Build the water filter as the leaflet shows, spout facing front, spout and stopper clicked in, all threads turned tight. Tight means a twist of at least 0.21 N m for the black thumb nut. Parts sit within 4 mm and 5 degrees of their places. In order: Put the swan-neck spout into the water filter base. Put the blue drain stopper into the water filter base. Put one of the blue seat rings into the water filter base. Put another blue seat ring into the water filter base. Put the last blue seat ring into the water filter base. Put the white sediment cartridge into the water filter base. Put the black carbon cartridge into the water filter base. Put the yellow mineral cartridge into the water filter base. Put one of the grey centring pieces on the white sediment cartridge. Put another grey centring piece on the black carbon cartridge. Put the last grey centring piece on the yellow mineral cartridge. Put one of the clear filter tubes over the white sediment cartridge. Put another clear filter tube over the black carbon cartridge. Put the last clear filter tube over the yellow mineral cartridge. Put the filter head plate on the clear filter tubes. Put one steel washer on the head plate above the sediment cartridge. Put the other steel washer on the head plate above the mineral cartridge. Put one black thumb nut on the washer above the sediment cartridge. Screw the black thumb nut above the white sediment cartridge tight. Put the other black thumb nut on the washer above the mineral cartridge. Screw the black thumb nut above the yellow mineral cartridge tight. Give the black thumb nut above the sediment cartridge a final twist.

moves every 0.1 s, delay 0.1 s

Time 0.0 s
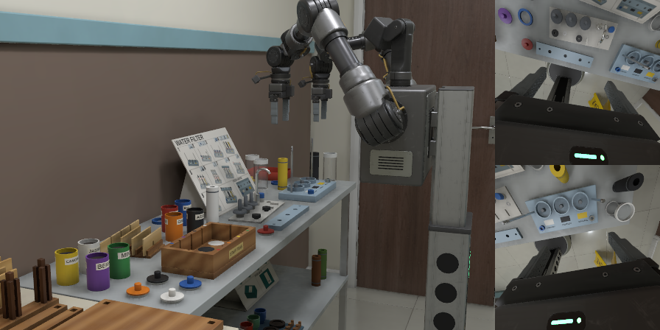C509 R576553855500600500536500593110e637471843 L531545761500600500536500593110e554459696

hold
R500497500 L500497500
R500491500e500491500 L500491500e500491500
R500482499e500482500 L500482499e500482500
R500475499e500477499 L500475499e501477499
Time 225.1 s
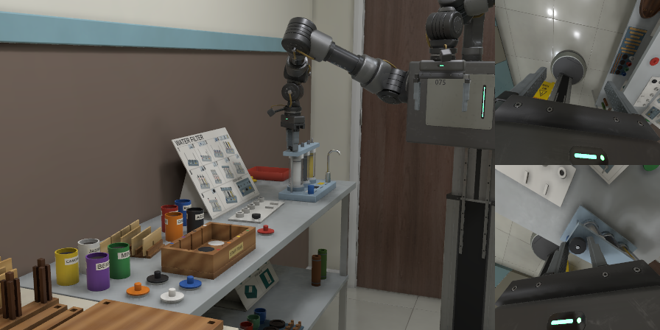C509 R545577817500600500450500587036e546474765 L632526652500600500410500544110e695443642

R500499500500444500500e500501499
R500500500500444500500
R500500500500445500500
R500500500500444500500
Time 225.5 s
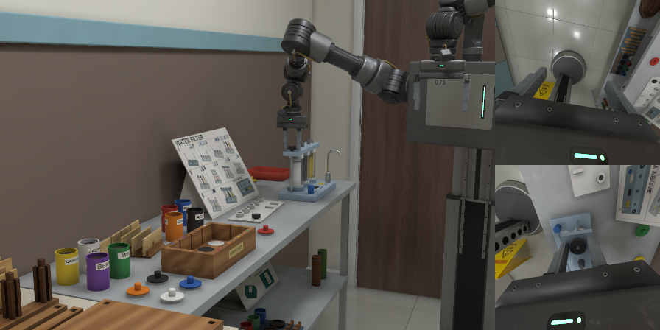C509 R545577817500600500402500522036e546475764 L632526652500600500410500544110e695443642

R500500500500445500500
R500500500500444500500
R501500500500444500500
R501500500500444500500e500501501
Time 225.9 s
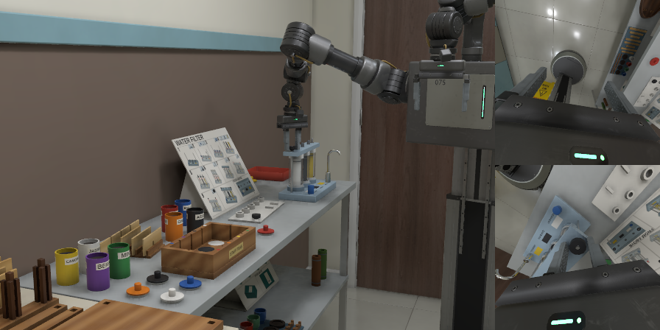C509 R545577817500600500417501444036e545477763 L631526652500600500410500544110e695443642

R500499500500444500500
R500499500499445500500
R500500500500444500500
R500500500500444500500
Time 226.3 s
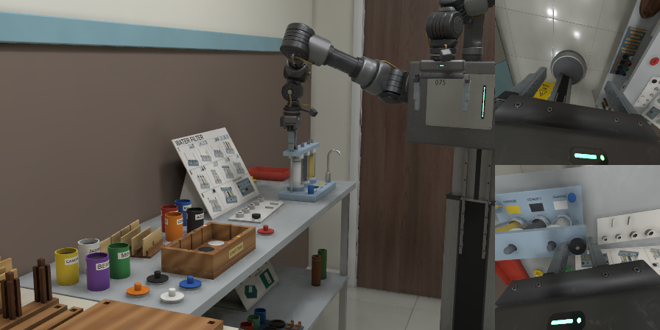C509 R545577817500600500485500401036e545478763 L632526652500600500410500544110e695443642

R500500500500444500500
R501500500500444500500
R501500500499445500500
R500500500499445500500
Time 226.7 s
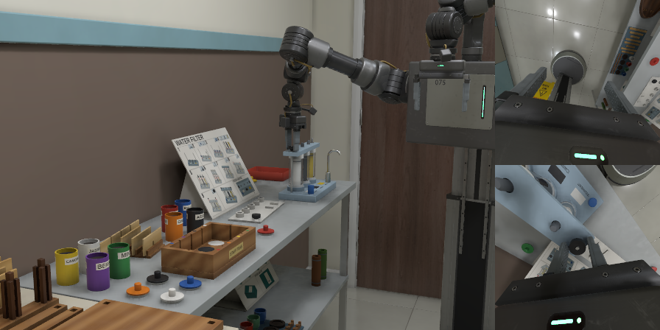C509 R545577817500600500563500422036e544481762 L632526651500600500410500544110e695443642

R500500500500444500500e500500500
R500500500500444500500
R500499500500444500500
R501500500500444500500
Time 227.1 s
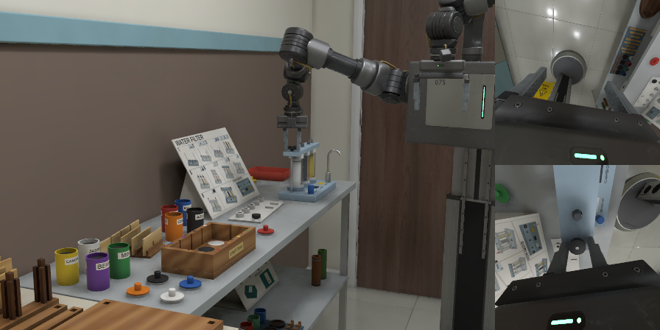C509 R545577817500600500600500494036e544481762 L632526652500600500410500544110e695443642

R501500500500445500500
R500500500500445500500
R500500500500445500500
R500500500500463500500
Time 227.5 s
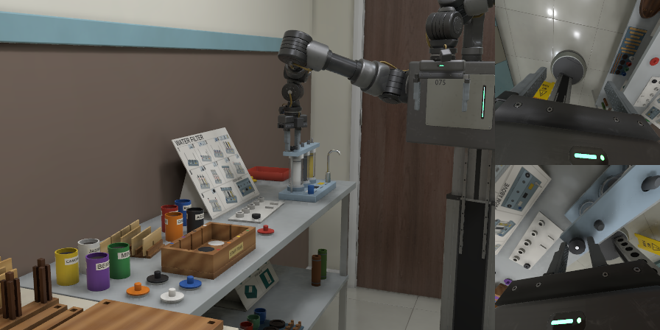C509 R545577817500600500572500569036e543483761 L632526652500600500410500544110e695443642

R501500500500485500500
hold
hold
R500500500500500500464
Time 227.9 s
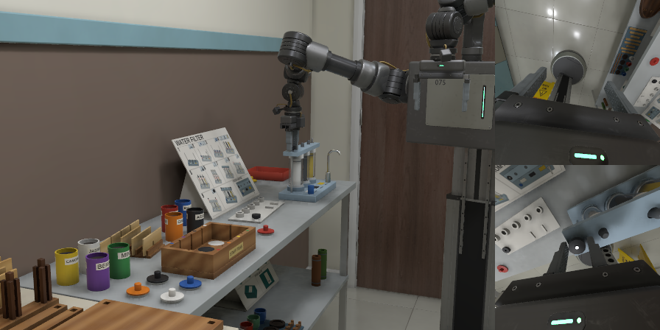C509 R545577817500600500554500584036e543484761 L632526652500600500410500544110e695443642

hold
hold
hold
R500499501500502500500
R500499500500519500500
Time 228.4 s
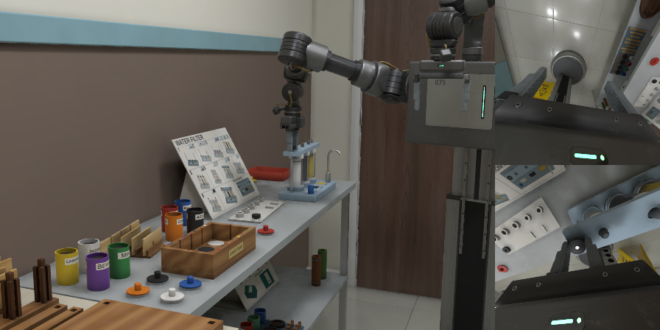C509 R545577817500600500554500584029e543484761 L632526651500600500410500544110e695443642

R500500500500541500500
R500500501500553500500e502494502
R500500501500555500500
R501500501500556500500
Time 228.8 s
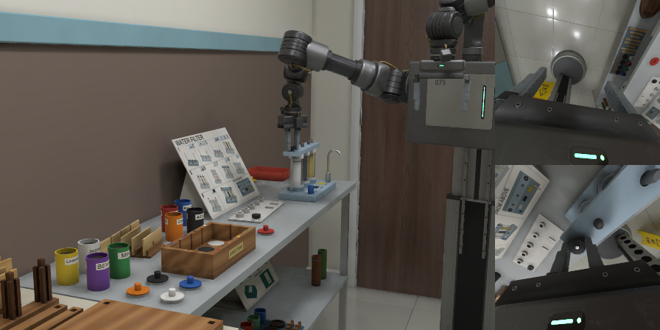C509 R545577817500600500588500548029e543483761 L632526651500600500410500544110e695443642

R501500501500556500500
R501500501500556500500
R501500501500556500500
R501500501500556500500
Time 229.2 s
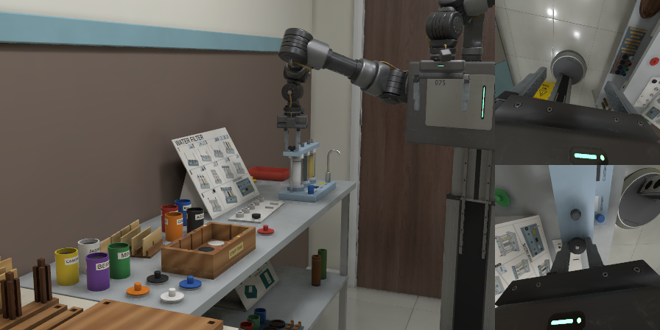C509 R545577817500600500595500468029e544482761 L631527651500600500410500544110e695443643

R501500501500556500500e502493503
R502500501500556500500
R502500500500555500500
R502500500500556500500
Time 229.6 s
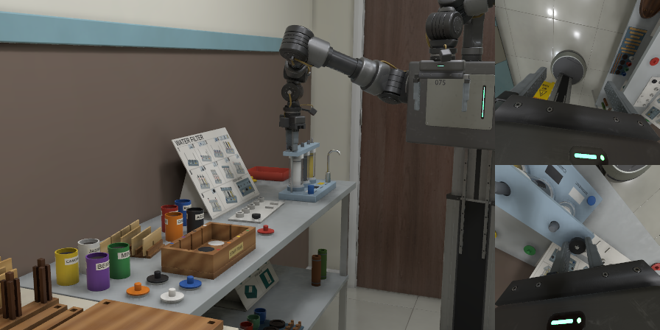C509 R545577817500600500541500409029e544480762 L631527651500600500410500544110e695443642

R502500500500557500500
R502500500500556500500
R502500500500556500500
R502500500500556500500
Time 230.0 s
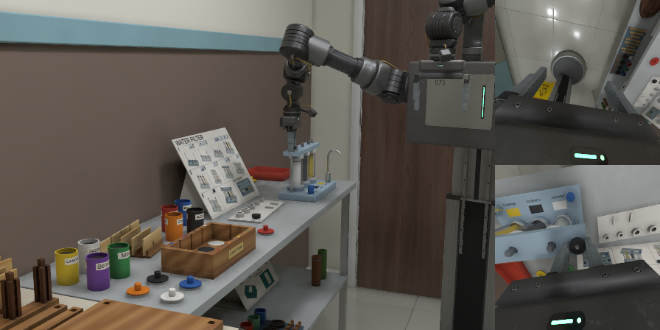C509 R545577817500600500461500408029e545479763 L631527652500600500410501544110e695443642

R502500500500555500500e502494503
R502500500500555500500
R502500499500556500500
R501500499500556500500
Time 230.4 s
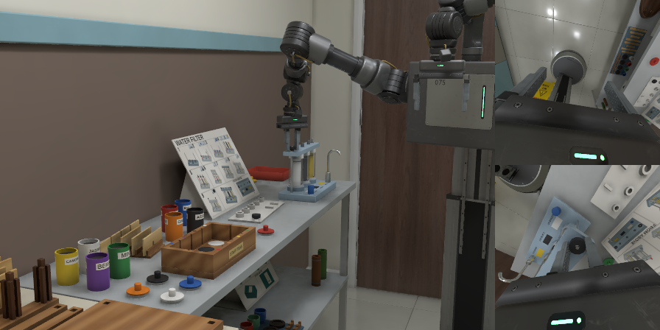C509 R545577817500600500406500467029e545477764 L631526652500600500410500544110e695443642

R501500499500555500500
R501500499500556500500
R501500499500556500500
R501500499500555500500e503493504
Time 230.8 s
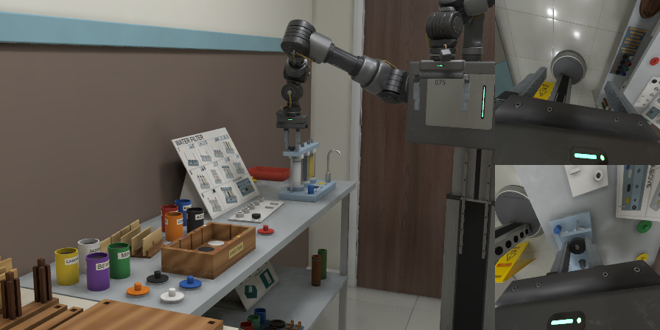C509 R545577817500600500412500547029e546475764 L632526652500600500410500544110e695443642

R501500500500555500500
R500500500500556500500
R500500500500555500510
R500500500500538500507
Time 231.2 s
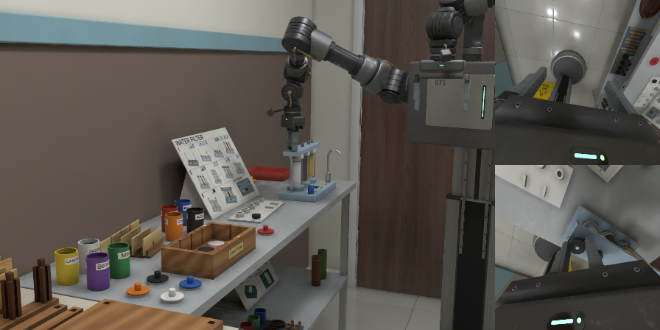C509 R545577817500600500474500597029e547473766 L632526652500600500410500544110e695443642

hold
R500500500500503500500
R500500500500499500500
R500499499500481500500
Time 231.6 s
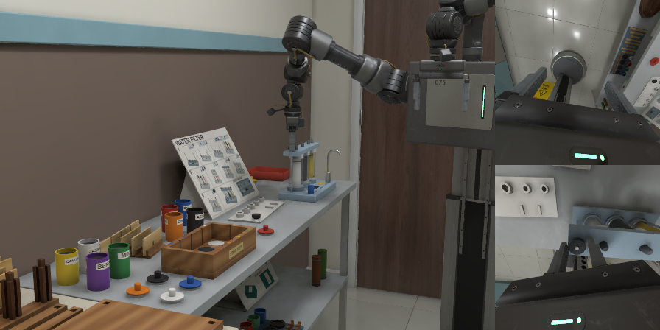C509 R545577817500600500508500600036e547473766 L632526652500600500410500544110e695443642

R500499500500459500500
R500500500500447500500
R501500500500444500500
R501500500500444500500e499502498
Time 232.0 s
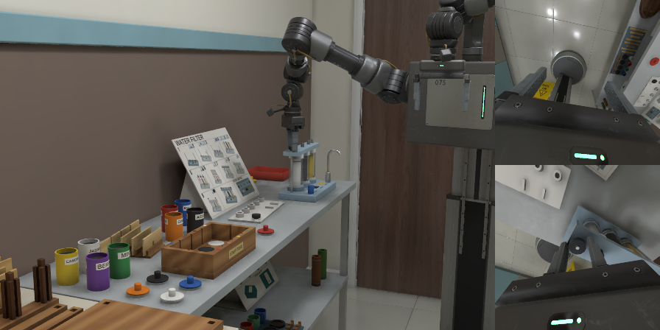C509 R545577817500600500460500592036e546474765 L632526651500600500410500544110e695443642

R500500500500444500500
R500500500500445501500
R500500500500444501500
R500500500500445500500
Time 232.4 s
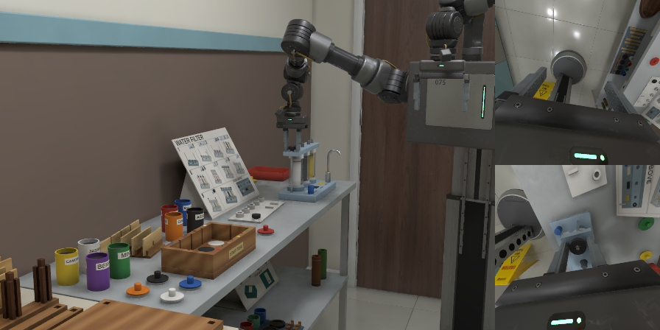C509 R545577817500600500405500532036e546475764 L632526652500600500410500544110e695443642

R500500500500445500500
R500499500500445500500
R501499500500444500500e500501499
R501500500500444500500
